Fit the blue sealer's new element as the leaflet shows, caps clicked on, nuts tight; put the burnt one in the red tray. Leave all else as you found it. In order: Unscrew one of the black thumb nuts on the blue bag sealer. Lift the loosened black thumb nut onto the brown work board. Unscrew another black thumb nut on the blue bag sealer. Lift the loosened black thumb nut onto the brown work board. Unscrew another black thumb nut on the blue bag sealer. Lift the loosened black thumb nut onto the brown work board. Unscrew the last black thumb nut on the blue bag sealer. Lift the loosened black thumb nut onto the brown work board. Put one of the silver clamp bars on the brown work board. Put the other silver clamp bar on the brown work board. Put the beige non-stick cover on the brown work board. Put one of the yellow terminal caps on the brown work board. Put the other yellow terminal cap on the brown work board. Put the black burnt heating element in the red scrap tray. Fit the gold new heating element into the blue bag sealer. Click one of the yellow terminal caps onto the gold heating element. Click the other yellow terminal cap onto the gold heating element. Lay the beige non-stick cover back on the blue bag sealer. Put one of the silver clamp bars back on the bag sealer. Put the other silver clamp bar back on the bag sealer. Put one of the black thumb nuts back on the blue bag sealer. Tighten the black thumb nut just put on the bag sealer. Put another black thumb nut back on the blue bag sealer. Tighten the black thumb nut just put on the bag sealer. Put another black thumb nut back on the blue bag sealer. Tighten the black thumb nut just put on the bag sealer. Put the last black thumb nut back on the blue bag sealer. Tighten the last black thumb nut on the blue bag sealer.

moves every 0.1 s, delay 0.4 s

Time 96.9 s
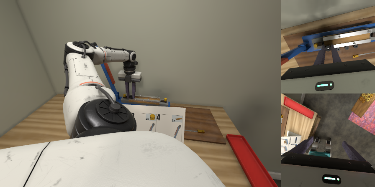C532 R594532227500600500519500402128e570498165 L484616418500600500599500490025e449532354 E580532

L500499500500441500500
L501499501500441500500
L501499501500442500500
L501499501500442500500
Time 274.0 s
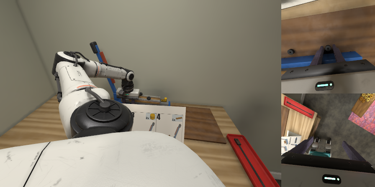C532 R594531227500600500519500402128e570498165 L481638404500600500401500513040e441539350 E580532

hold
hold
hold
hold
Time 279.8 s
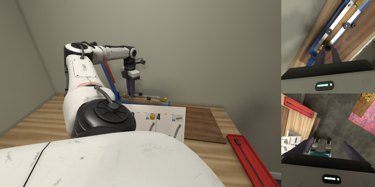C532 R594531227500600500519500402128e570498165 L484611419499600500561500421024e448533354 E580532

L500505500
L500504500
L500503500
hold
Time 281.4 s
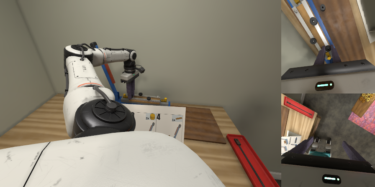C532 R594531227500600500519500402128e570498165 L484615418500600500443500418024e448535354 E580532

L500501501500558500500
L500501501500558500500
L500501501500558500500
L501501501500558500500
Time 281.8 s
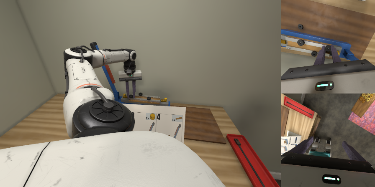C532 R594531227500600500519500402128e570498165 L484615418500600500400500492024e447537354 E580532

L501501501500559500500
L501501501500559500500
L501501501500558500500
L501501500500558500500
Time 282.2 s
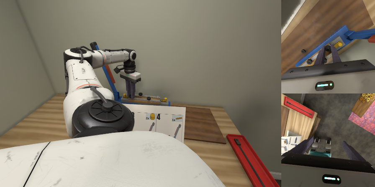C532 R594531227500600500519500402128e570498165 L484615418500600500431500572024e447537354 E580532

L501501500500558500500e499504500
L501501500499558500500
L501501500499558500500
L500501500500558499500
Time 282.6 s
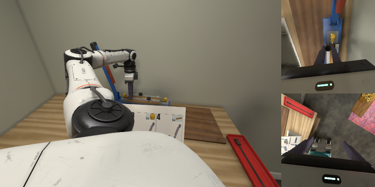C532 R594531227500600500519500402128e570498165 L484615419499600500524500597024e447538354 E580532

L500501500500554499510
L500501500500534500500
hold
hold
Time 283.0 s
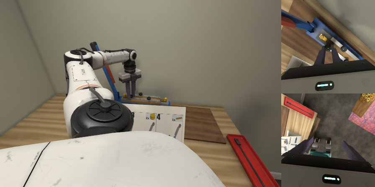C532 R594531227500600500519500402128e570498165 L484615418499600500585501552024e447539354 E580532

hold
L500501500500500500500
L500500500500496500500
L500500500500476500500
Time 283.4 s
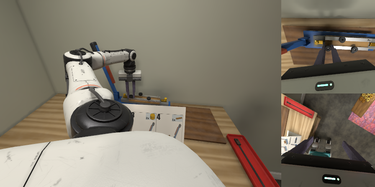C532 R594531227500600500519500402128e570498165 L484615418500600500600500502023e447539354 E580532

L500500500500454500500e500503501
L500500500500445500500
L501500500500443500500
L500500500500443500500
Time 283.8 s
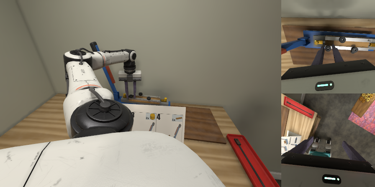C532 R594531227500600500519500402128e570498165 L484615418500600500600500510034e447539354 E580532

L500499500500443500500
L500500500500443500500
L500500500500443500500
L500500500500444500500
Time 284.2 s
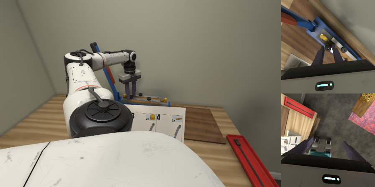C532 R594532227500600500519500402128e570498165 L484616418500600500568500573034e447540354 E580532

L500500500500444500500
L500500500500443500500e500501500
L500500500500443500500
L500500500500443500500
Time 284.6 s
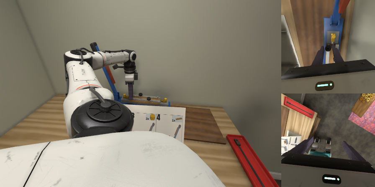C532 R594532227500600500519500402128e570498165 L484616418500600500487500599034e447538354 E580532

L500500500500443500500
L500500500500443500500
L500500500500443500500
L500500500500443500500
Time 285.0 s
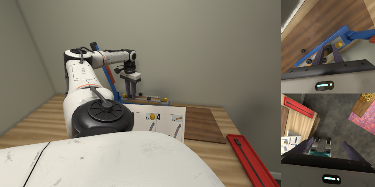C532 R594531227500600500519500402128e570498165 L484615418500600500411500545034e447537354 E580532

L500500500500444500500
L500500500500444500500e500501500
L500500500500443500500
L500500500500443500500
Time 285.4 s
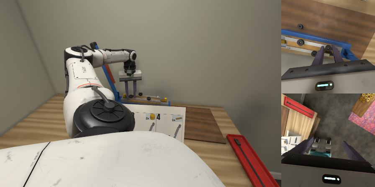C532 R594531227500600500519500402128e570498165 L484616418500600500404500470034e448536354 E580532

L500500500500443500500
L501500500501443500500
L500500500501447500479
L500500500500468500500
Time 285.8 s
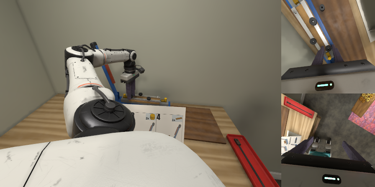C532 R594531227500600500519500402128e570498165 L484616418499600499471499404034e448535354 E580532

L500500500500489500500
L500500500
hold
hold
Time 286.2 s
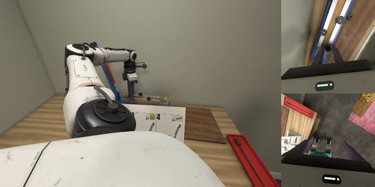C532 R594531227500600500519500402128e570498165 L484616418500600500549500413034e449534354 E580532

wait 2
L499500500500524500500
L499500500500549500500
L499500500500556500500
L499500500500556500500e498505500
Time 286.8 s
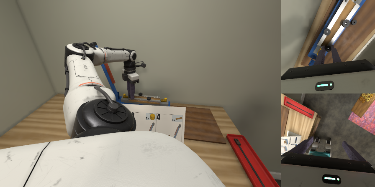C532 R594531227500600500519500402128e570498165 L484616418500600500552500415025e449534354 E580532

L499500500500557500500
L499500501499557500500
L499500501499557500500
L499500501500557500500
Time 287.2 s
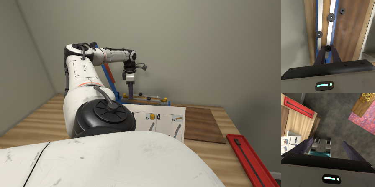C532 R594531227500600500519500402128e570498165 L484616418500600500497500400024e448534354 E580532

L500500501500557500500
L500500501500557500500
L500500502500557500500
L500500502500557500500e499504499
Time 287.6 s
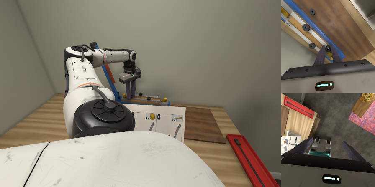C532 R594531227500600500519500402128e570498165 L484616418500600500421500438024e448536354 E580532

L500500502500557500500
L501500501500556499500
L501500501500556499500
L501500501500557499500
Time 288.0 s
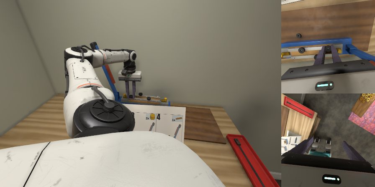C532 R594531227500600500519500402128e570498165 L484616418500600499402500521024e448536354 E580532

L501500501500557500500
L501500501500557500500
L501500500500557500500e499504500
L501500500499557500500
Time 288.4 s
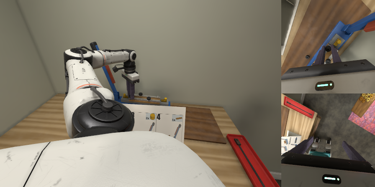C532 R594531227500600500519500402128e570498165 L484616418500600500453500588024e447537354 E580532

L501500500499557500500
L501500500500557500500
L501500500500557500500
L501500499499553500510
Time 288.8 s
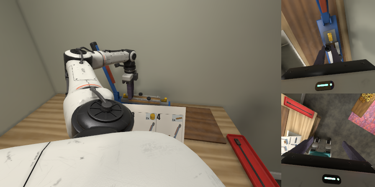C532 R594531227500600500519500402128e570498165 L484616418499600500537500593024e447538354 E580532

L501500499499533500500
L500500499500511500500
L500500500500502500500
L499500500500496500500
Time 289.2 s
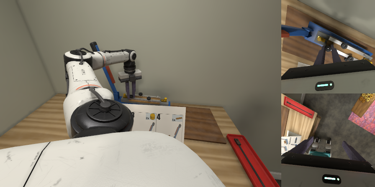C532 R594531227500600500519500402128e570498165 L484616419500600500595500531024e447539354 E580532

L500500500500475500500e500504501
L500500500500454500500
L500500500500445500500
L500500500500443500500
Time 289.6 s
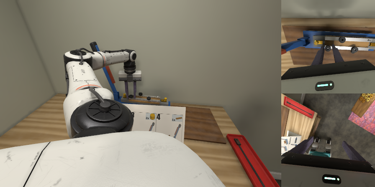C532 R594531227500600500519500402128e570498165 L484615419500600500600500502034e447539354 E580532

L500500500500443500500
L500500500500443500500
L500500500500443500500
L500500500500443500500
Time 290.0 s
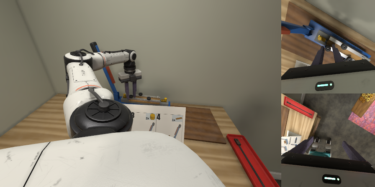C532 R594531227500600500519500402128e570498165 L484616418500600500582500557034e447539354 E580532

L500500500500443500500
L500500500500444500500e500500500
L500500500500444500500
L500500500500443500500
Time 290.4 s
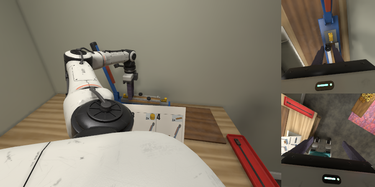C532 R594531227500600500519500402128e570498165 L484616418500600500509500600034e447538354 E580532

L500500500500443500500
L500500500500443500500
L500500500500443500500
L500500500500443500500e501500501
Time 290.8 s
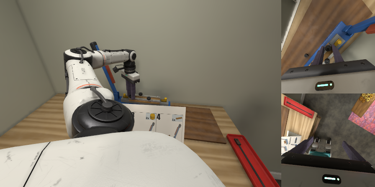C532 R594531227500600500519500402128e570498165 L484616418500600500430500571034e447537354 E580532

L500500500500443500500
L500500500500443500500
L500500500500444500500
L500500500500444500500
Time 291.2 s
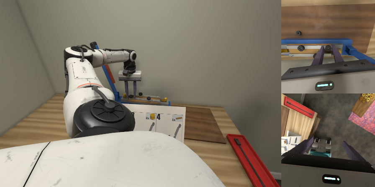C532 R594531227500600500519500402128e570498165 L484616418500600500400500492034e448536354 E580532

L500500500500443499500
L500500500500443500500e499501499
L500500500500443500500
L501500500501447500479
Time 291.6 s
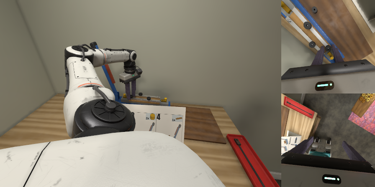C532 R594531227500600500519500402128e570498165 L484616418499600500442499419034e448535354 E580532

L500500500501467500500
L500499500500489500500
hold
hold
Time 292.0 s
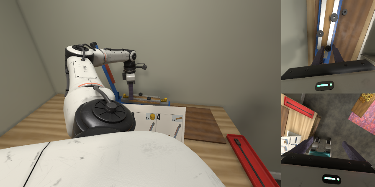C532 R594531227500600500519500402128e570498165 L484616418500600499525499403034e449535354 E580532

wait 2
L500500500500525500500
L500500500500549500500
L499500500500556500500
L499500500500556500500
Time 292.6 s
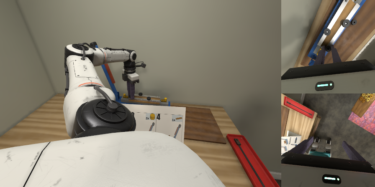C532 R594531227500600500519500402128e570498165 L484616418500600500552500415025e448534354 E580532

L499500500500557500500
L499500501500557500500
L499500501499557500500
L500500501499557500500
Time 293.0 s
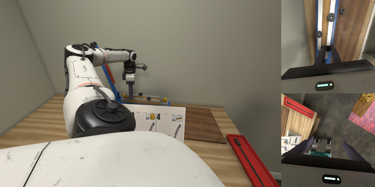C532 R594531227500600500519500402128e570498165 L484616418500600500496500400025e448535354 E580532

L500500501500556500500e499505500
L500500501500556500500
L500500501500557500500
L500500501500557500500
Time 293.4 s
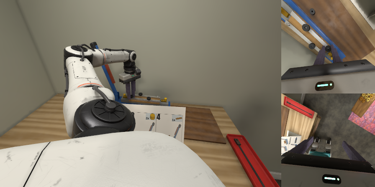C532 R594531227500600500519500402128e570498165 L484616418500600500421500439025e448535354 E580532

L500500501500557500500
L501500501500557500500
L501500501500557500500
L501500501500557500500
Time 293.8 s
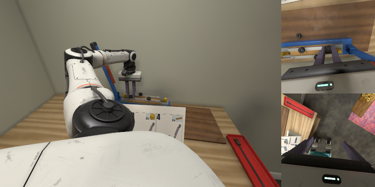C532 R594531227500600500519500402128e570498165 L484616418500600499402500521025e448537354 E580532

L501500501500557499500e499505500
L501500501500557499500
L501500500500557500500
L501500500499557500500
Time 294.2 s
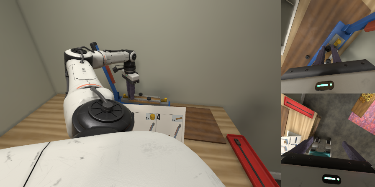C532 R594531227500600500519500402128e570498165 L484616418499600500453500588025e448537354 E580532

L501500500499557500500
L501500500500557500500
L501500500500557500500
L501500500499553500510
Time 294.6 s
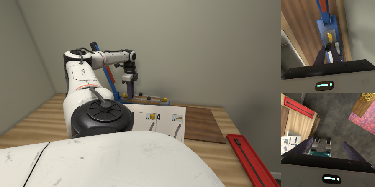C532 R594531227500600500519500402128e570498165 L484616418500600500537500593025e447538354 E580532

L501500499499533500500
L500500499500511500500
hold
L500500500500496500500
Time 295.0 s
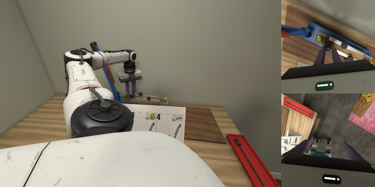C532 R594531227500600500519500402128e570498165 L484616419500600500595500531025e447539354 E580532

L500500501500476500500e500502500
L500500500500454500500
L500500500500445500500
L500500500500443500500
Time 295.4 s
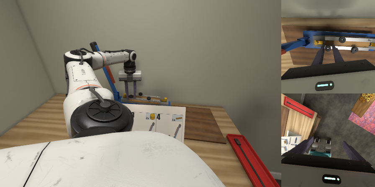C532 R594531227500600500519500402128e570498165 L484616418500600500600500503035e447539354 E580532

L500500500500443500500
L500500500500443500500e500500500
L500500500500443500500
L500500500500443500500
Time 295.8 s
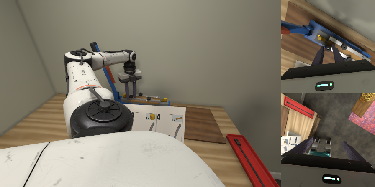C532 R594531227500600500519500402128e570498165 L484616418500600500583500556035e447539354 E580532

L500500500500443500500
L500500500500443500500
L500500500500444500500e500500500
L500500500500444500500
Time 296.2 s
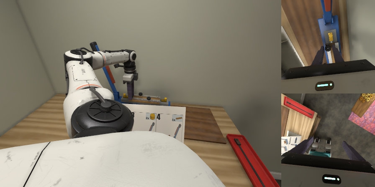C532 R594531227500600500519500402128e570498165 L484616418500600500499500600035e447538354 E580532

L500500500500443500500
L500500500500443500500
L500500500500443500500
L500500500500443500500
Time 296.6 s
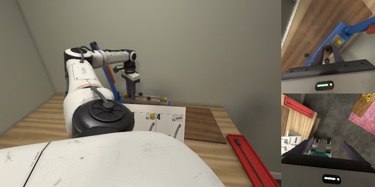C532 R594531227500600500519500402128e570498165 L484616419500600500430500571035e447537354 E580532

L500500500500443500500e499501499
L500500500500443500500
L500500500500443500500
L500500500500444500500
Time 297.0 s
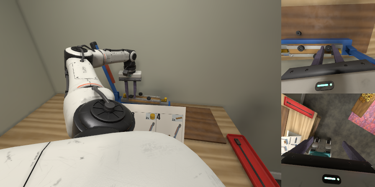C532 R594531227500600500519500402128e570498165 L484616419499600500402500481035e448535354 E580532

L500500500500444500500
L500500500500443500500
L500500500501443500500
L500500500501447500478
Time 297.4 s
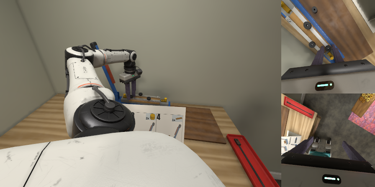C532 R594531227500600500519500402128e570498165 L484616419499600500442499418035e448536354 E580532

L500500500500467500500
hold
L500500500
hold
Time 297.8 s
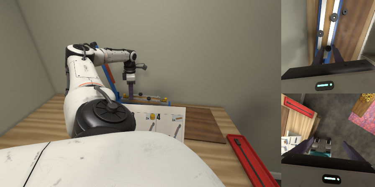C532 R594531227500600500519500402128e570498165 L484616419499600500525500403035e449534354 E580532

hold
hold
hold
hold
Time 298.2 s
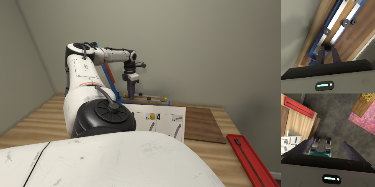C532 R594531227500600500519500402128e570498165 L484616418500600499552500414024e449534354 E580532

L499500500500523500500
L499500500500546500500e497505499
L499500500500553500500
L499500500500554499500
L499500500500555499500
L499500501500552500500
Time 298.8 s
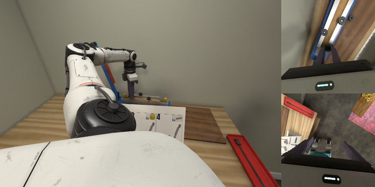C532 R594531227500600500519500402128e570498165 L484616418500600500529500404023e449534354 E580532

L499500501500539500500
L499500501500525500500
L499500501500519500500
L500500501500518500500
